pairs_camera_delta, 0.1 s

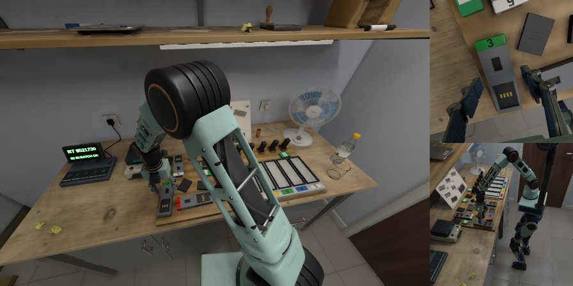R -233 219 673, 0 75 67, 99 -8 9, 72. Base. Camera 703, 0 -75 -67

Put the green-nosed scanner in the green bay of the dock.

position x=-1 y=+5 z=+5 | base forward=+0 left=+0 turn_left=+0.0
